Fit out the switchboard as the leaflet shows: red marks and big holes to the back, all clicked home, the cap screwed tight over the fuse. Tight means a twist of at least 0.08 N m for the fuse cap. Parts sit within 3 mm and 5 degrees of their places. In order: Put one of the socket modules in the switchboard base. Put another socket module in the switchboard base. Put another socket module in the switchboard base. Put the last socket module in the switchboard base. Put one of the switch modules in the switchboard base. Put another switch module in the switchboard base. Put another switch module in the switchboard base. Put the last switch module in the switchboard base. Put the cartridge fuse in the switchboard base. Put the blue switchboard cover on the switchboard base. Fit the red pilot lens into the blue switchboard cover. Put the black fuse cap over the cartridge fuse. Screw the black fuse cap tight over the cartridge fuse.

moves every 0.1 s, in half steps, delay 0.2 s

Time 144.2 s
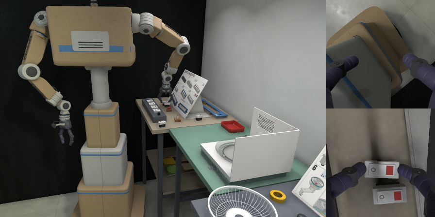C519 R508635684497592538600500509038t500474645i500529646e533524632 L353670576502598482415511552058t500538646i500463647e320556564

R499456498
R495442499500498500500
R479430496500494500500
R459426494500492500500
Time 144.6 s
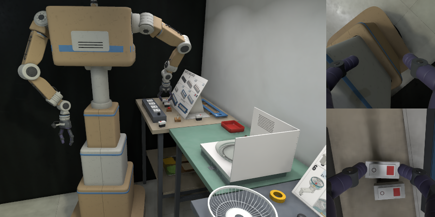C519 R508631684497592538600500509038t500475645i500529646e536522632 L353670576502598482415511552058t500538646i500463647e320556564

R433438494500490500500
R411456493499488498500
R397478492499486498500
R399500491498486501500e457520549
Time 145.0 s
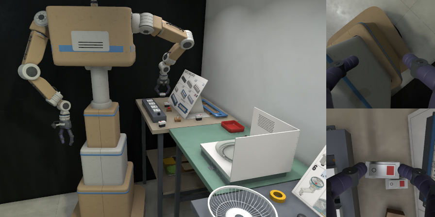C519 R501617683495592538599500514038t500475645i500529646e539515631 L353670576502598482415511552058t500538646i500463647e320556564

R418522491498488501500
R442534493500490500500
R466532495500494500500
R488522496
